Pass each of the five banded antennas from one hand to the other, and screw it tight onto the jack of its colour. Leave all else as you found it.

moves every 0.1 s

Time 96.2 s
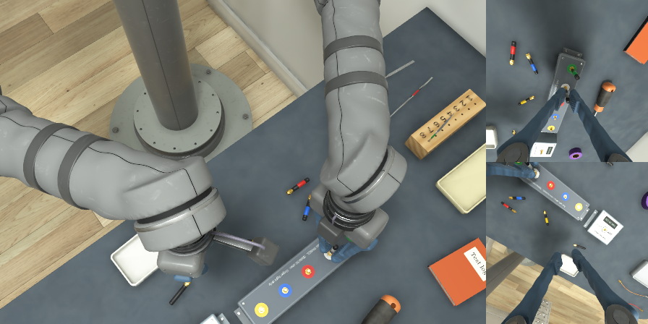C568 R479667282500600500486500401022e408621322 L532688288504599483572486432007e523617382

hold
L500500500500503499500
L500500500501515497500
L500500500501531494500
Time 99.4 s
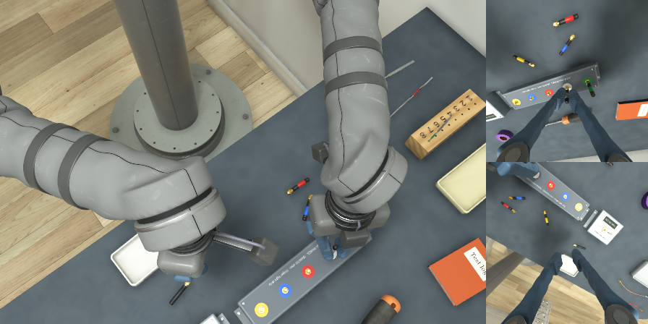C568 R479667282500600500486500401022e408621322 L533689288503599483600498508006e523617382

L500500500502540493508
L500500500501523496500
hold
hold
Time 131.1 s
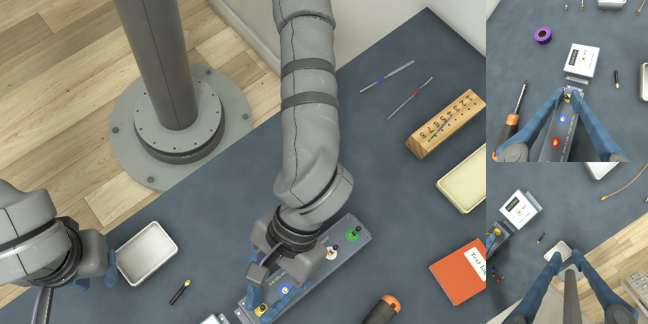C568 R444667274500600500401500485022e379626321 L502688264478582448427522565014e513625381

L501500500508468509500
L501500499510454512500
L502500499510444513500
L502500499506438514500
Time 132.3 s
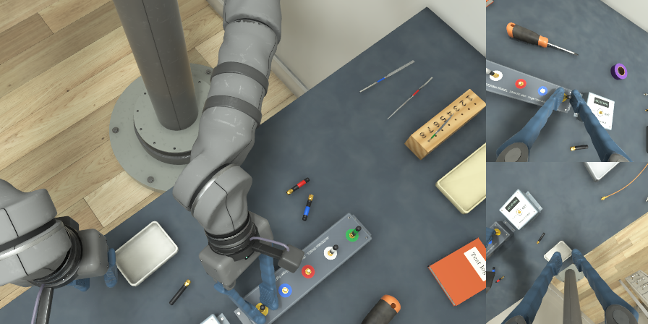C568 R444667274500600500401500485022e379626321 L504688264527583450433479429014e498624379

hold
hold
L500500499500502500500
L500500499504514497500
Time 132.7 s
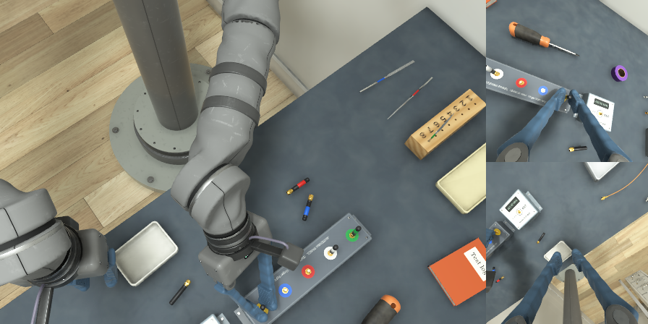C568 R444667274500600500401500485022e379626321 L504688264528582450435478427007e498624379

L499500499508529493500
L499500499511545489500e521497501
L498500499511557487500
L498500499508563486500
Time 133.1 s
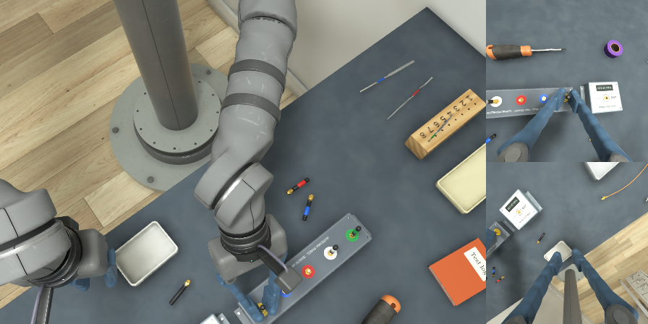C568 R444667274500600500401500485022e379626321 L503688264514586450407493463006e503624379

L498500499504565487500
L498500500499565486500
L498500500495565486500
L498500500491561485500
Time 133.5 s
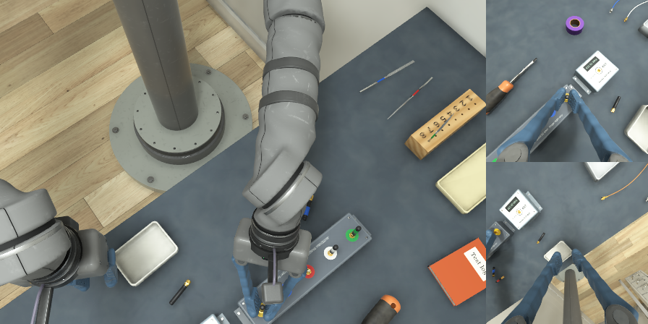C568 R444667274500600500401500485022e379626321 L503688264490585449405507531006e510625380

L498500500489555485510
L499500500490540488508
hold
hold
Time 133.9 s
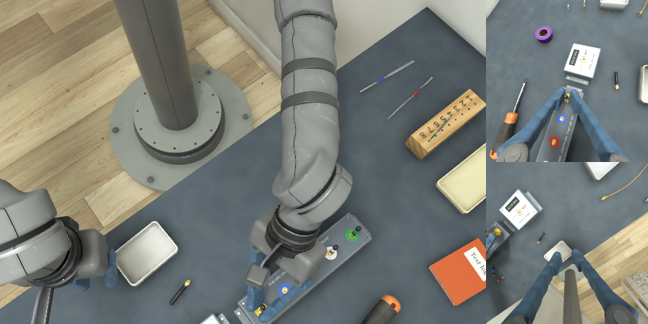C568 R444667274500600500401500485022e379626321 L502688264477582448427521565016e513625381

hold
hold
hold
L500500500503489503500
L501500500507475507500
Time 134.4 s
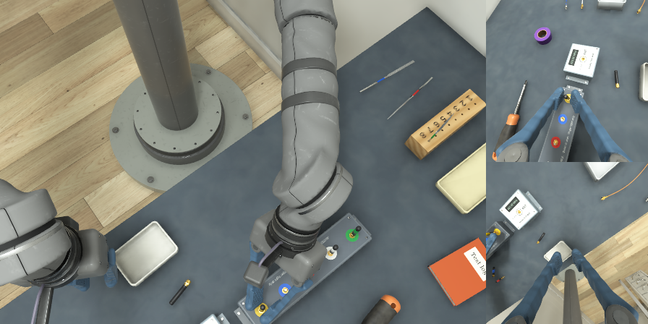C568 R444667274500600500401500485022e379626321 L502688264478582448427522565014e513625381

L501500499510459511500
L501500499510447514500
L502500499508440514500
L502499499504436514500
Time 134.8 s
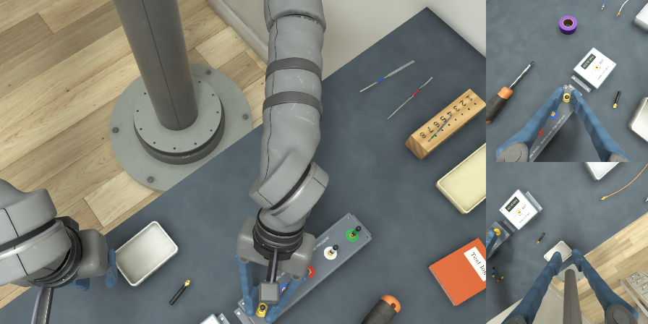C568 R444667274500600500401500485022e379626321 L503688264492586449403506525014e510625380

L502499500499434513500e480496496
L502499500494433514500
L502499501490436514500
L502500501488441514486
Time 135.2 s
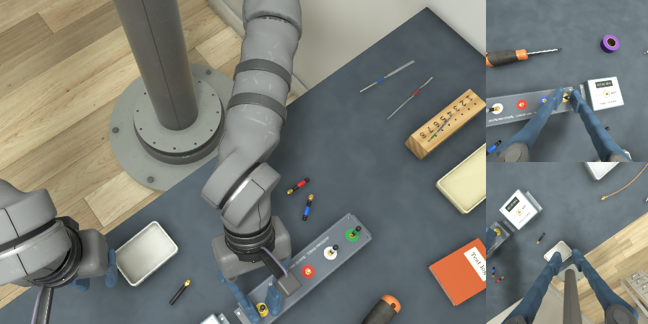C568 R444667274500600500401500485022e379626321 L504688264516585450410491457014e504624379

L501500501489455511500
hold
L501499500496487503500
L500500500
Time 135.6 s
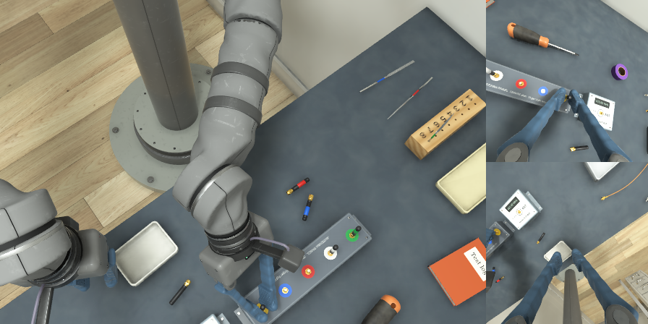C568 R444667274500600500401500485022e379626321 L504688264527582451434479428007e498624378

L499500500502507499500
L499500499506522495500
L498500499510539491500
L498500499511553488500
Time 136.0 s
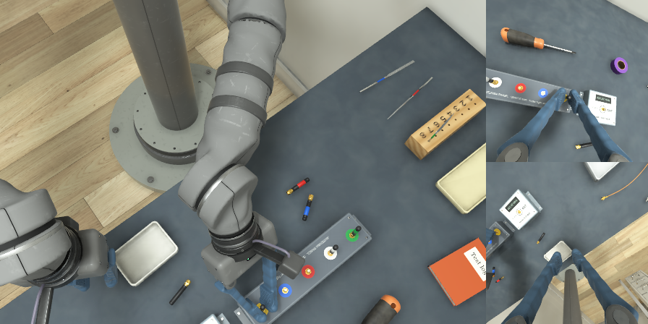C568 R444667274500600500401500485022e379626321 L504688264523584451423485439007e500624379

L498500499509561486500
L498500499506565486500
L498500500501566486500
L497500500497566486500
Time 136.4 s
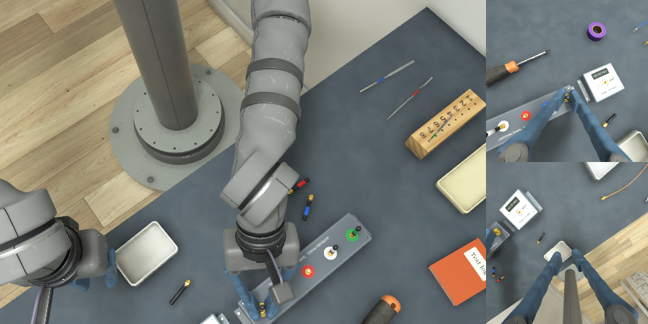C568 R444667274500600500401500485022e379626321 L503688264504586450400499490006e507624380

L498499500492563485500
L498499500489558485500
L499499500489546487510
L499499500492530491508
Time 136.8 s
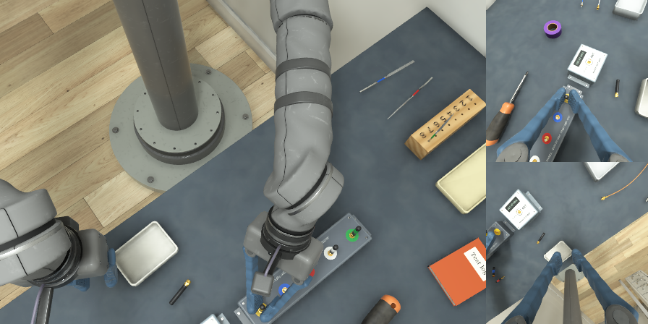C568 R444667274500600500401500485022e379626321 L502688264480583448420516557007e512625381

hold
hold
hold
hold
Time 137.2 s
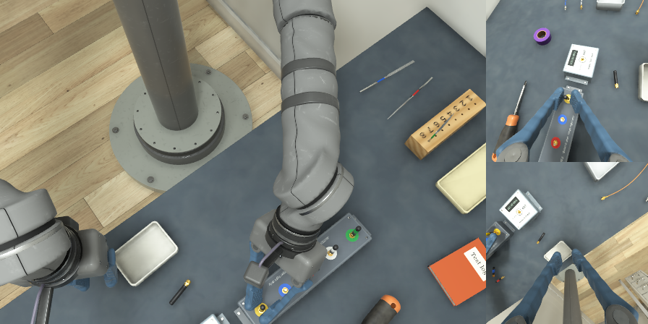C568 R444667274500600500401500485022e379626321 L502688264477582448429522567014e513625381

hold
hold
L501500500504486504500
L501500500508471508500
L502500500510455512500e494498498
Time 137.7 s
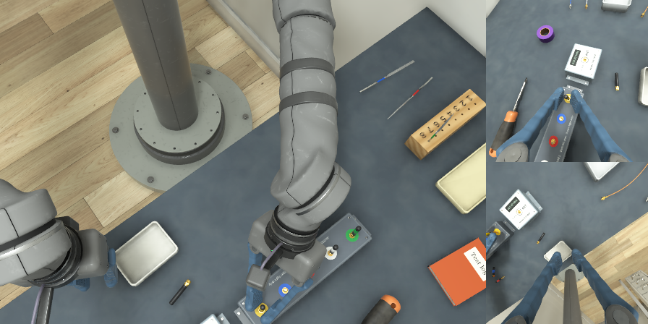C568 R444667274500600500401500485022e379626321 L502688264480583448422518559014e512625381

L502500499510445513500e488494496
L502500499507439514500
L502500500503435514500
L502500500498433514500
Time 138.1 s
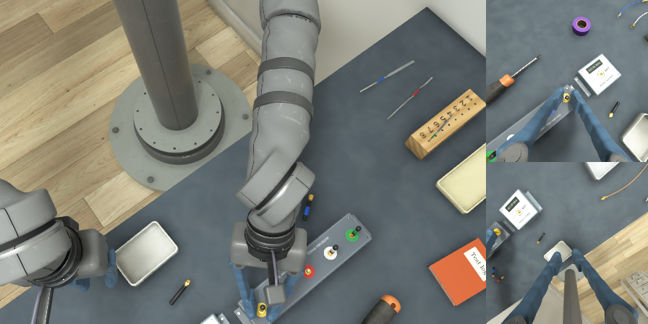C568 R444667274500600500401500485022e379626321 L503688264499586450400502504014e508624380

L502500500494433514500
L501499500490437514500
L501499501488444514486
L502499501489459510500
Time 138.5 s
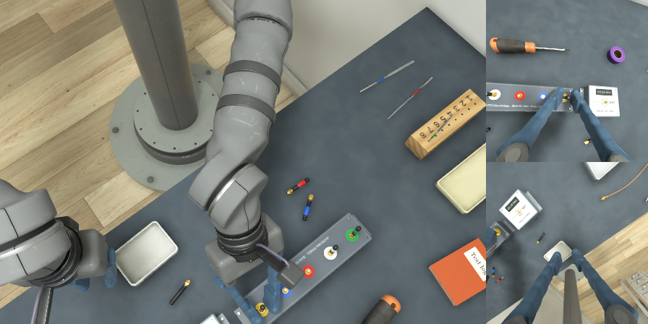C568 R444667274500600500401500485022e379626321 L504688264521584450420485441014e501624379

L501500501
hold
L500500500499496501500
hold
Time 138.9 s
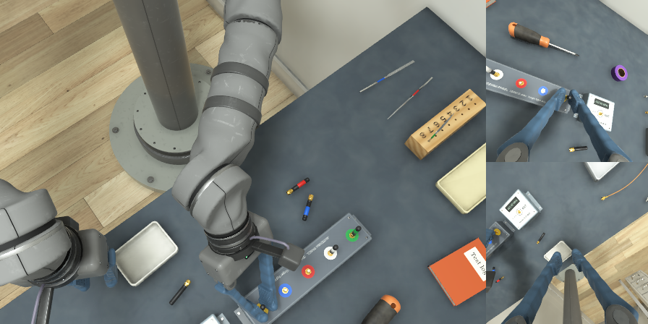C568 R444667274500600500401500485022e379626321 L504688264528582450435478427007e498624379

L499500500500500500500
L499500500503511497500
L499500499507525494500
L498500499511542490500
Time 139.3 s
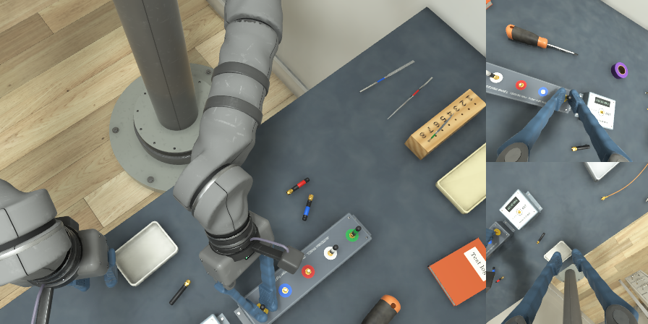C568 R444667274500600500401500485022e379626321 L504688264526583450429482432007e499624379

L498500499512555488500
L497500499509562487500
L497500500505565487500
L497500500500566486500
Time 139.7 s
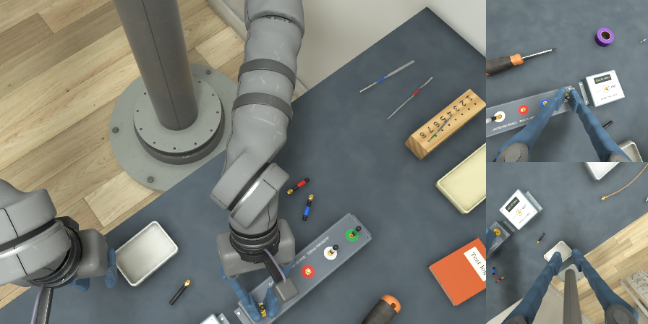C568 R444667274500600500401500485022e379626321 L503688264509586451403496476006e506624379

L498500500495566485500
L498499500491562485500
L498499500489557485510
L499499500490543487507
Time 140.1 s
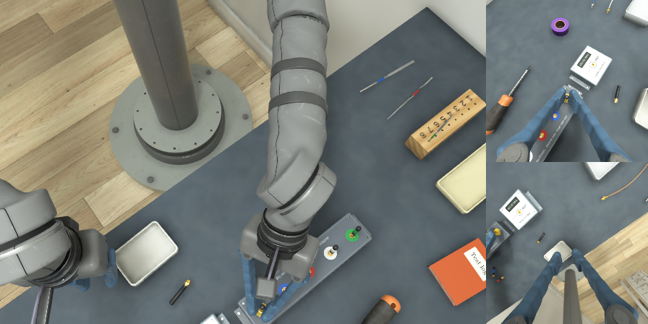C568 R444667274500600500401500485022e379626321 L502688264483584449414513549007e512625381

L500499500493527491500
L500499500
hold
L501501500502492502500e504500501
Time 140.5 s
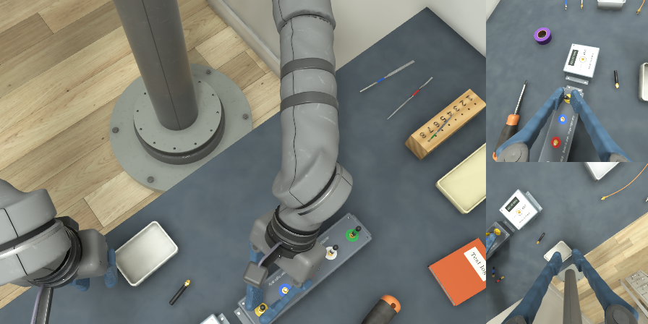C568 R444667274500600500401500485022e379626321 L502688264478582448429522566014e513625381

L501501500506478507500
L502501499509462511500
L502500499510449513500
L502500499508441514500
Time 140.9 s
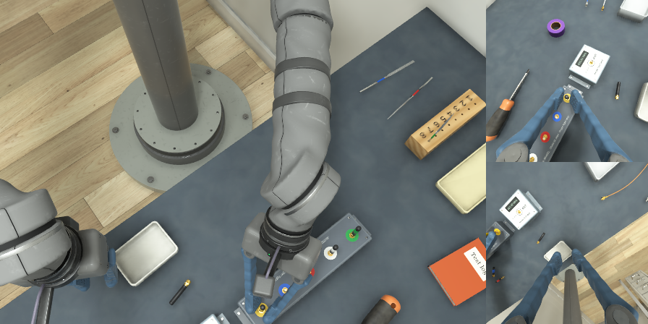C568 R444667274500600500401500485022e379626321 L503688264486585449410511542014e512624380

L502499500505437514500
L502500500500434514500
L502500501496433514500
L501499500491435514500
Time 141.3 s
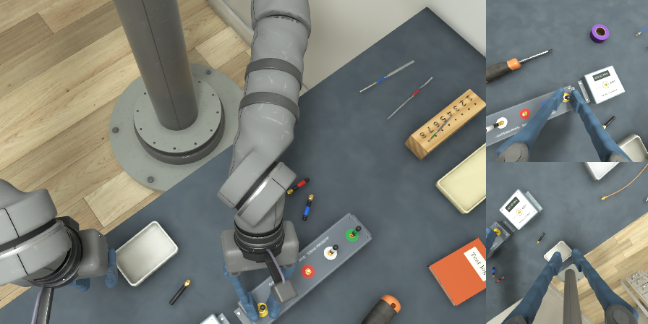C568 R444667274500600500401500485022e379626321 L503688264506586450401498485014e506624379

L502499501488440514500
L502499500488452512486
L501499500492469508500
hold
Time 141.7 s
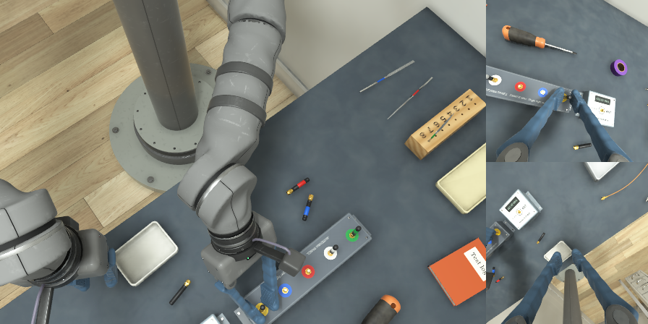C568 R444667274500600500401500485022e379626321 L504688264525583450429481433014e499624379

L500499500498494501500
hold
hold
R500500500 L499499500502506498500
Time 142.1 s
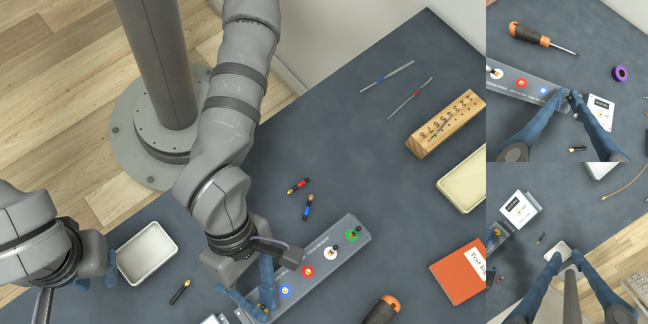C568 R444667274500600500401500485022e379626321 L504688264528582450435478427007e498624379

L499499499506520495500
L498500499509536491500
L498500499511550489500e525499502
L497500499510559487500
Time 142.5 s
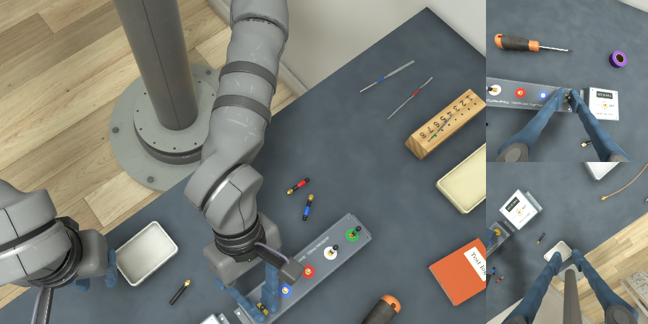C568 R444667274500600500401500485022e379626321 L504688264519585450416488448007e501624379

L497500500507564487500
L497500500502566486500
L498500500497566486500
L498499500493564485500
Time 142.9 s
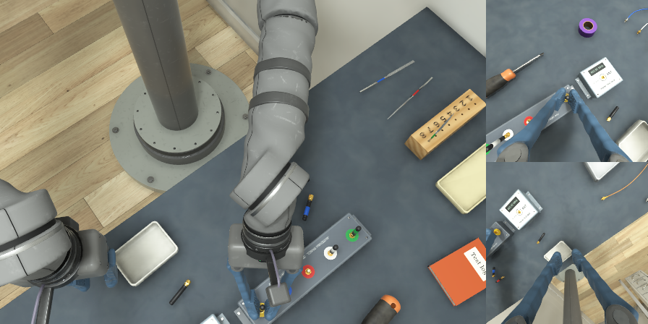C568 R444667274500600500401500485022e379626321 L503688264496586449401503513006e509624380

L498499501490559485500
L499499501489549486510
L499499500491533490508
L500499500
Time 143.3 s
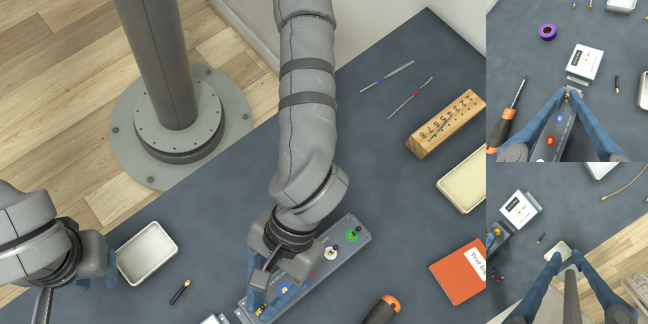C568 R444667274500600500401500485022e379626321 L502688264478583448424519562009e513625381

hold
L501500500501498499500
L501500500505484504500
L501500499508469508500
